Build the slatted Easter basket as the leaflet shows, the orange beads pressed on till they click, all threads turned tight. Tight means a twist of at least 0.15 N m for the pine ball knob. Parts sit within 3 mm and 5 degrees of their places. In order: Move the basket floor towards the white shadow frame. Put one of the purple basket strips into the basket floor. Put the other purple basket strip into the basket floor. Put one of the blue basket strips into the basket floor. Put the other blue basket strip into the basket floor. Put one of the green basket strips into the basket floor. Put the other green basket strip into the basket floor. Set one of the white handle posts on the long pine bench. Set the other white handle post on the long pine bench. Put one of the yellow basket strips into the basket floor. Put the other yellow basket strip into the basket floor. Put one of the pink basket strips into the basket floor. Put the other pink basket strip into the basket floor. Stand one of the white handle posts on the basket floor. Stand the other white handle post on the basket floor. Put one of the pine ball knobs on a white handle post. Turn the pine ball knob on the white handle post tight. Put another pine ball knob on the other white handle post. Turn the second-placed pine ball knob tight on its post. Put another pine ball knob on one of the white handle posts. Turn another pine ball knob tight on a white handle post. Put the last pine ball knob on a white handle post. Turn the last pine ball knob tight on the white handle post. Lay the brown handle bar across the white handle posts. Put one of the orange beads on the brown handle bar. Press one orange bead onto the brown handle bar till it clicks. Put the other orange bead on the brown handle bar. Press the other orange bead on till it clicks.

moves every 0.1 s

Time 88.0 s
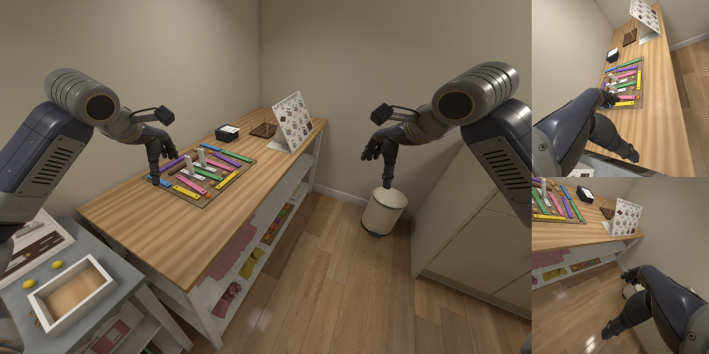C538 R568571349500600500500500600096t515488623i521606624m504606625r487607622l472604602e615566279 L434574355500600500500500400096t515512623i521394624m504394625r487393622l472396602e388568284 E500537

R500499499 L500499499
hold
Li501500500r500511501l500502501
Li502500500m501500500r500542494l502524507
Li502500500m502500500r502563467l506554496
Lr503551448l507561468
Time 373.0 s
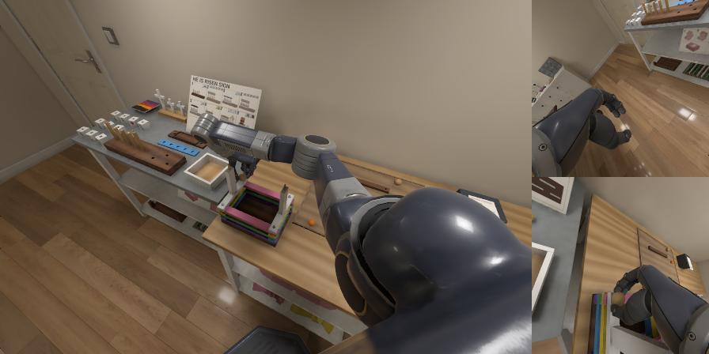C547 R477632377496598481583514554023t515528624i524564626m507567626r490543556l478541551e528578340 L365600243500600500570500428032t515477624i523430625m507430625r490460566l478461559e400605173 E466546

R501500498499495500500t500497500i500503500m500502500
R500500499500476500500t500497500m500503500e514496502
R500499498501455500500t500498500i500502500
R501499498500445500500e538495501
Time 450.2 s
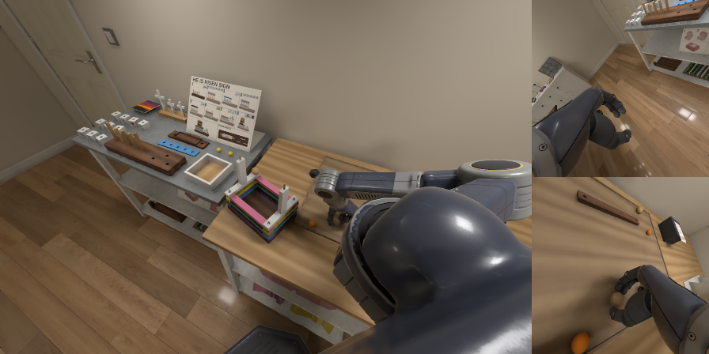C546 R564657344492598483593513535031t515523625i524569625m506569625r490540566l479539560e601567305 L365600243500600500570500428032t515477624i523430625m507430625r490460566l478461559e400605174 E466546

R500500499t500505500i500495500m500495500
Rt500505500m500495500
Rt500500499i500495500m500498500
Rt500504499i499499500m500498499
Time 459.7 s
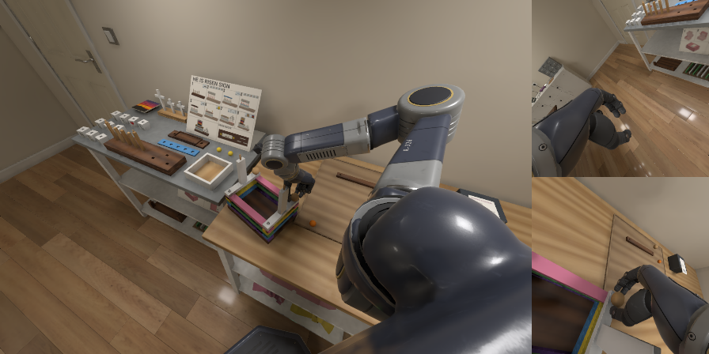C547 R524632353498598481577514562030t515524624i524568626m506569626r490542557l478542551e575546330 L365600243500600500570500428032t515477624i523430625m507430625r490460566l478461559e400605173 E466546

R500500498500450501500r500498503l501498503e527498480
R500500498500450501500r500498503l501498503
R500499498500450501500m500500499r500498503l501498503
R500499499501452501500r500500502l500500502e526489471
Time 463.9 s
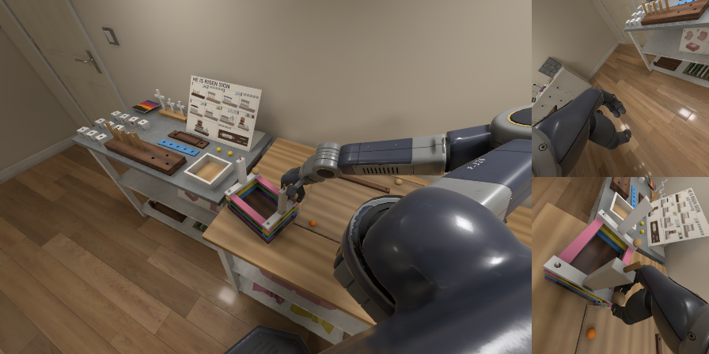C547 R524632352518598495440515579022t514530624i524566625m506568626r490541558l479541553e597544308 L365600243500600500570500428032t515477624i523430625m507430625r490460566l478461559e400605173 E466546

R501499501501544499500t502508498m500491497r499501499l500501498e488519523
R501499501501549499500
R502499501500553499500e475517533
R502500501500554499500r500501499
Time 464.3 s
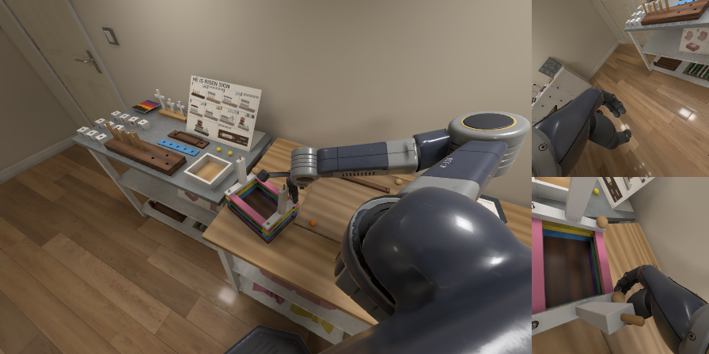C547 R524632352511598485507515599022t516530624i524566625m507567626r490542557l478542551e590552319 L365600243500600500570500428032t515477624i523430625m507430625r490460566l478461559e400605173 E466546

R502500501500554499500e469517530
R503499500500554499500t500505499i499497499m499495498r500501499
R503500500500553499500t500507498m499494497e473510520 Le499500500
R503500499499553499500e472490518
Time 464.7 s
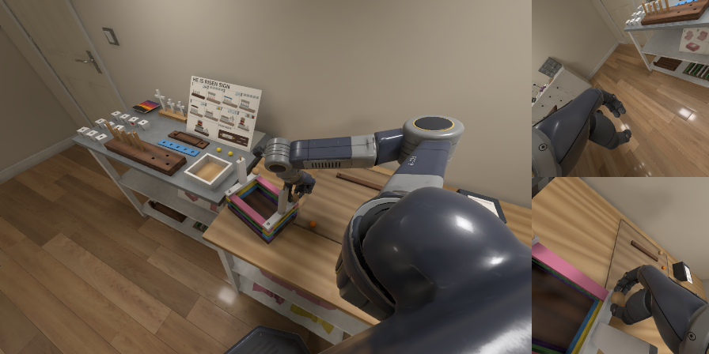C547 R524632352496598481577515563023t516529624i524565625m506567625r490543556l478542551e579559329 L365600243500600500570500428032t515477624i523430625m507430625r490460566l478461559e400605173 E466546

R503499499499553499500t500506498m500495498e476483514
R503499498500553499500t499506499e482484509
R502499498500539500500t499507499e488487505
R501499499500517500500t500509498
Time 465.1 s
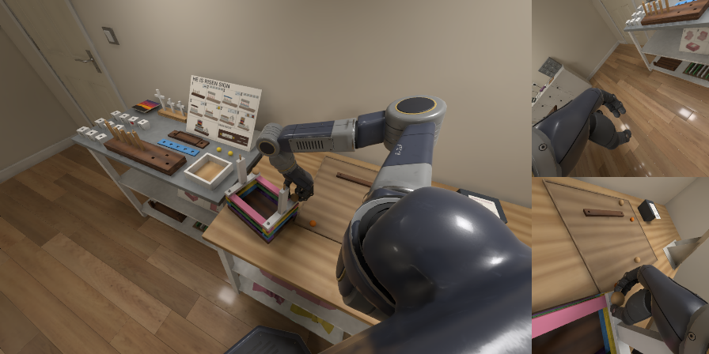C547 R524632353486598488599514495023t516528624i524565625m506566625r490543556l478542551e571552333 L365600243500600500570500428032t515477624i523430625m507430625r490460566l478461559e400605173 E466546

hold
Rm500495498
Rt500509498i500497499
Rt500504499i500498500m500497499
Rt500499500i499500500m499500500
Rt500498500i500502500m500502500
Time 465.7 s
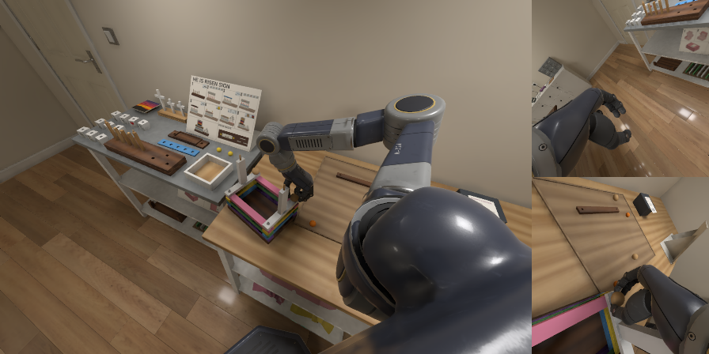C547 R524632353485598488599514492023t515528624i524565625m506567625r490543556l478542551e571552333 L365600243500600500570500428032t515477624i523430625m507430625r490460566l478461559e400605173 E466546

R501499499500499500500t500498500i500502500m500502500
R500500499500485500500i500502500e498493500
R499500500500465500500i500501500
R499499499500452500500
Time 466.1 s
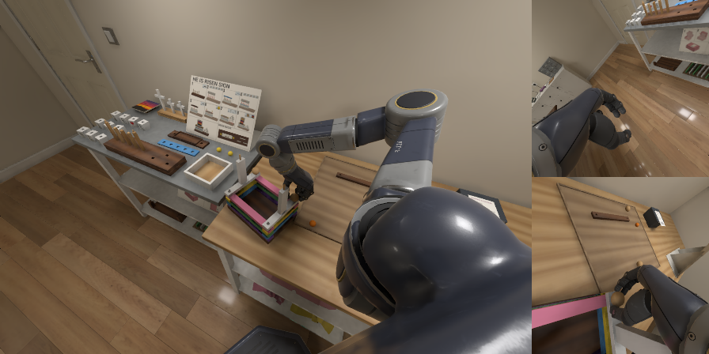C547 R524632353489598484597514518028t515526624i524568625m506569625r490543556l478542551e571549333 L365600243500600500570500428032t515477624i523430625m507430625r490460566l478461559e400605173 E466546

R499499499500448501500e511484491
R499499499500447501500t500499500r500498503l500499501e518495488
R499499498501447500500
R499500498501447501500r500499506l501498505
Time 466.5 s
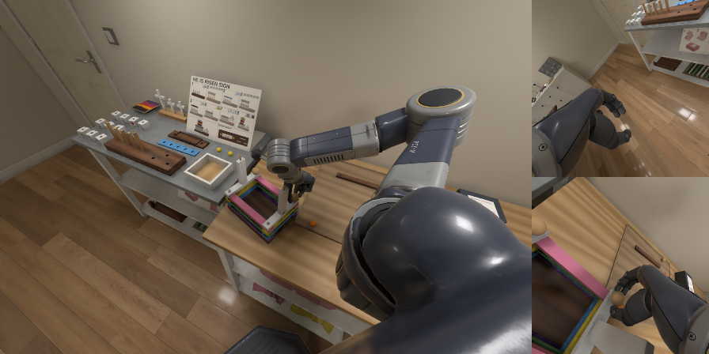C546 R524632352503598481554514583028t515525624i524568625m506569625r490541558l478541552e578546328 L365600243500600500570500428032t515477624i523430625m507430625r490460566l478461559e400605173 E466546

R500500498500447501500i500501500r500500504l500500504e528487474
R500499497500448501500r500500504l500500503e530492470
R500499497500449501500l500500502e532499467
R500500498501453501500
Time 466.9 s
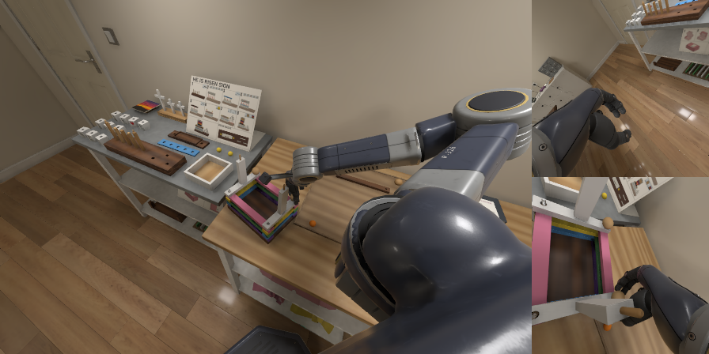C546 R524632352516598488479515596029t515525624i524569625m506569625r490541563l478540556e591543316 L365600243500600500570500428032t515477624i523430625m507430625r490460566l478461559e400605173 E466546

R501500498501460501500r500500501e517495476
R501500498500465501500l501500501e513498481
R500499498499467501500e509499486
R501499499498470501500m501499500
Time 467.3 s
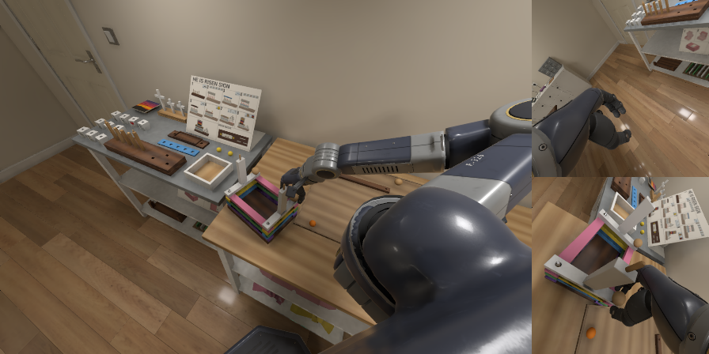C546 R524632351519598498430515570030t515525624i524569625m506570625r490541564l479540557e597541307 L365600243500600500570500428032t515477624i523430625m507430625r490460566l478461559e400605173 E466546

R502499500497472501500
R502499500497472502500e508518495
R501500500494470502500e513546496
R501500500491467502500e508564502
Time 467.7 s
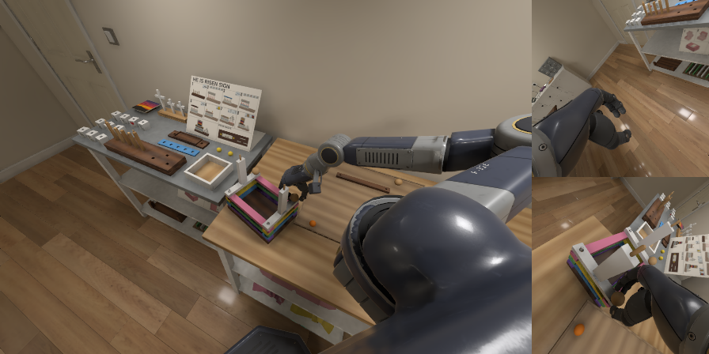C546 R524632352517599500407516533030t515525624i524569625m507569625r490541564l479540557e600549305 L365600243500600500570500428032t515477624i523430625m507430625r490460566l478461559e400605174 E466546

R501500500489465503500m499500500
R501500500492475503500
R500499499497490501500
R500499498r500500501l500499501
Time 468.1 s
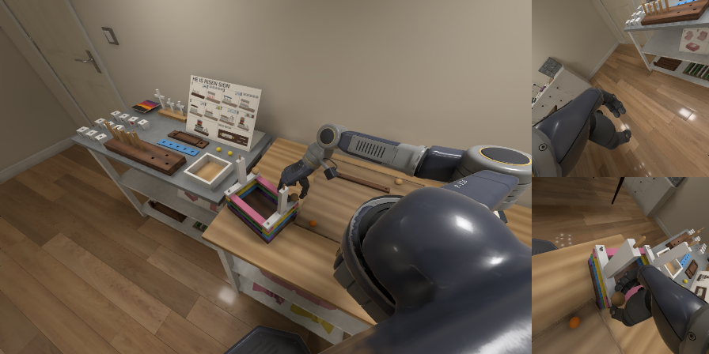C547 R524632352514599494401514497030t515525624i524569625m506569625r490541564l479540557e599563308 L365600243500600500570500428032t515477624i523430625m507430625r490460566l478461559e400605173 E466546

hold
Rr500500502l500500502
Rl500500501
Rt500504500i500496500m501495500l500500501
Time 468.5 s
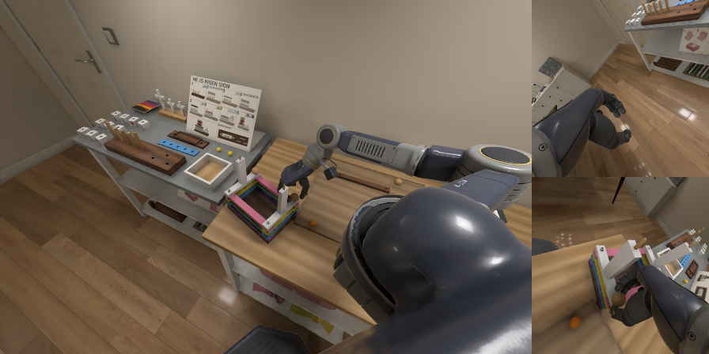C546 R524632352515599494401514497030t515525624i524569625m506569625r490541566l478539559e599563309 L365600243500600500570500428032t515477624i523430625m507430625r490460566l478461559e400605174 E466546

R500499500501500500500
Rt500504500i500496500m500495500
Rt499499500i500496500m500500499
Ri500496500
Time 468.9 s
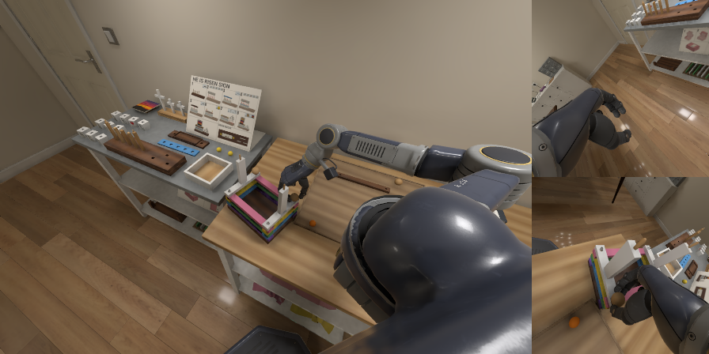C546 R524632352515599495401515497024t515527625i524565625m506566626r490541566l478539559e599563309 L365600243500600500570500428032t515477624i523430625m507430625r490460566l478461559e400605173 E466546

Rt500502500i499500500m500497499
R501500499502506499500t500507499i499498499m500494499r500500499l501500499
R501500498507521498500t501510498i499497499m500494499r500500497l501500497
R501500498511532497500e507466486
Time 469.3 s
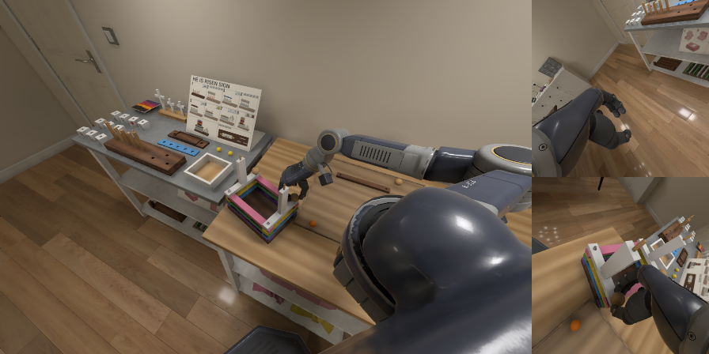C547 R524632352516599498403516519023t515528624i523565625m507566626r490541564l479539558e601560306 L365600243500600500570500428032t515477624i523430625m507430625r490460566l478461559e400605173 E466546

R501499498510534498500i500496499m499494498r500500497l501500497e500452493
R501499498506532499500t501509498i500495499m499492498r500500497l501501498
R500500499504530499500t501509498m499491497l501501498
R500500499504530498500t501510497i499494498r500500497l500500498
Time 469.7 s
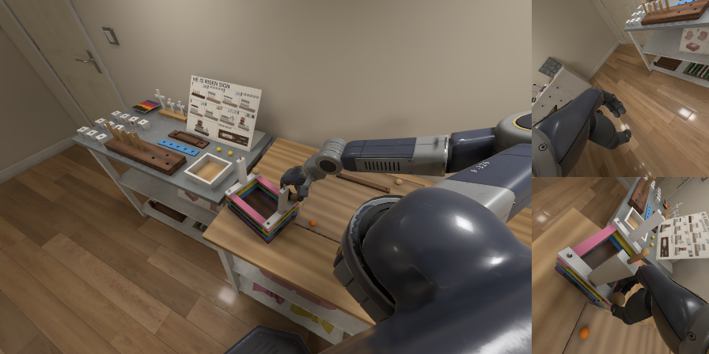C547 R524632352519598499423515562022t515529624i524564625m506566626r490541561l479540555e599545305 L365600243500600500570500428032t515477624i523430625m507430625r490460566l478461559e400605173 E466546

R501500499502534499500m500491496l500500498
R501500500501539500500r500501497l500500498
R501499501501543499500t501509498r500501497l500501498
R502499501500549499500e481520529
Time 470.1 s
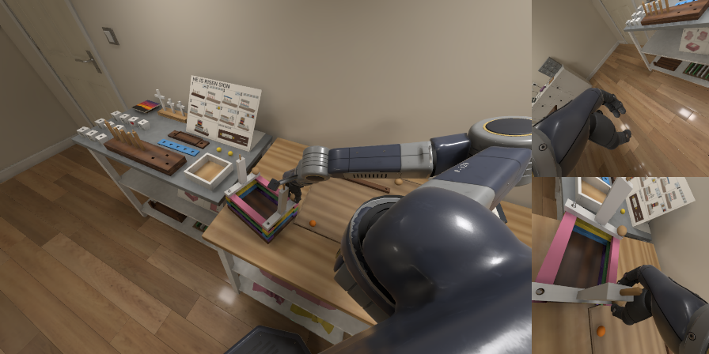C547 R523632352516598489473515595022t515529624i524564625m507566626r490541558l479540552e596551311 L365600243500600500570500428032t515477624i523430625m507430625r490460566l478461559e400605173 E466546

R502499501500553499500
R502499501500554499500r500501499l500501499e471518533
R503500500500553499500t500506498i499496499m499492497
R503499500500553499500e471517525
